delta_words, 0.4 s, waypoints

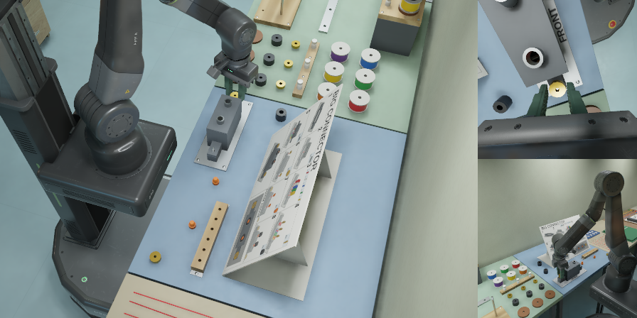R -9 1129 969, -2 100 -5, -82 1 58, 30. Base. Camera 1188, 0 83 56, 100 0 0

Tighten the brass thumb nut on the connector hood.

R up 5 near 1 ccw 12 open 9 B500500500
